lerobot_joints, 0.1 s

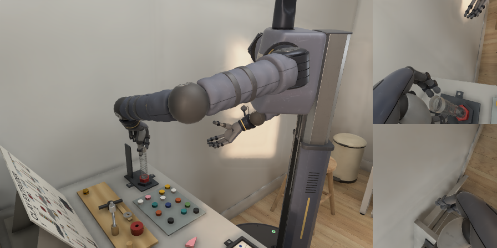R joints -60 19 -12 127 -69 -15 -124, 272 -201 95, 94 32 11, 20 -25 -95, 96, tips 15 -12 123, 21 106 124, 4 106 125, -13 107 122, -28 104 102. L joints 81 40 -100 85 116 -51 -60, 531 115 154, 0 1 -100, 2 100 1, 38, tips 15 -21 124, 24 -73 125, 6 -74 125, -10 -40 64, -22 -40 57. Torso joints 727. Base. Camera 279 1027 638, 9 -92 -38, -100 -10 0
{"right_j1.pos": -59.5, "right_j2.pos": 19.3, "right_j3.pos": -11.7, "right_j4.pos": 127.5, "right_j5.pos": -69.0, "right_j6.pos": -15.0, "right_j7.pos": -124.3, "right_grip.pos": 100, "right_thumb_x.pos": 15.0, "right_thumb_y.pos": -12.0, "right_thumb_z.pos": 123.1, "right_index_x.pos": 21.1, "right_index_y.pos": 105.7, "right_index_z.pos": 124.2, "right_middle_x.pos": 4.0, "right_middle_y.pos": 106.3, "right_middle_z.pos": 125.3, "right_ring_x.pos": -12.5, "right_ring_y.pos": 106.7, "right_ring_z.pos": 121.6, "right_little_x.pos": -28.1, "right_little_y.pos": 104.4, "right_little_z.pos": 102.2, "left_j1.pos": 80.5, "left_j2.pos": 39.7, "left_j3.pos": -99.9, "left_j4.pos": 85.3, "left_j5.pos": 116.3, "left_j6.pos": -50.6, "left_j7.pos": -59.8, "left_grip.pos": 39, "left_thumb_x.pos": 15.4, "left_thumb_y.pos": -20.7, "left_thumb_z.pos": 124.5, "left_index_x.pos": 23.7, "left_index_y.pos": -73.0, "left_index_z.pos": 125.2, "left_middle_x.pos": 5.8, "left_middle_y.pos": -73.6, "left_middle_z.pos": 125.0, "left_ring_x.pos": -9.7, "left_ring_y.pos": -40.0, "left_ring_z.pos": 64.1, "left_little_x.pos": -21.8, "left_little_y.pos": -40.2, "left_little_z.pos": 56.9, "t1.pos": 727.2, "forward.pos": 0.0, "left.pos": 0.0, "turn_left.pos": 0.0}

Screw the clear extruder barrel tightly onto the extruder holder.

{"right_j1.pos": -59.6, "right_j2.pos": 19.6, "right_j3.pos": -11.9, "right_j4.pos": 127.8, "right_j5.pos": -68.6, "right_j6.pos": -15.4, "right_j7.pos": -124.5, "right_grip.pos": 100, "right_thumb_x.pos": 14.9, "right_thumb_y.pos": -12.0, "right_thumb_z.pos": 123.1, "right_index_x.pos": 21.1, "right_index_y.pos": 105.6, "right_index_z.pos": 124.3, "right_middle_x.pos": 3.9, "right_middle_y.pos": 106.3, "right_middle_z.pos": 125.3, "right_ring_x.pos": -12.6, "right_ring_y.pos": 106.7, "right_ring_z.pos": 121.6, "right_little_x.pos": -28.2, "right_little_y.pos": 104.3, "right_little_z.pos": 102.2, "left_j1.pos": 86.8, "left_j2.pos": 42.6, "left_j3.pos": -109.5, "left_j4.pos": 94.1, "left_j5.pos": 106.7, "left_j6.pos": -35.4, "left_j7.pos": -33.5, "left_grip.pos": 40, "left_thumb_x.pos": 15.5, "left_thumb_y.pos": -20.4, "left_thumb_z.pos": 124.5, "left_index_x.pos": 23.7, "left_index_y.pos": -72.9, "left_index_z.pos": 125.1, "left_middle_x.pos": 5.8, "left_middle_y.pos": -73.7, "left_middle_z.pos": 125.0, "left_ring_x.pos": -9.8, "left_ring_y.pos": -40.1, "left_ring_z.pos": 64.7, "left_little_x.pos": -21.5, "left_little_y.pos": -40.0, "left_little_z.pos": 57.9, "t1.pos": 725.9, "forward.pos": -0.3, "left.pos": 0.0, "turn_left.pos": 0.0}
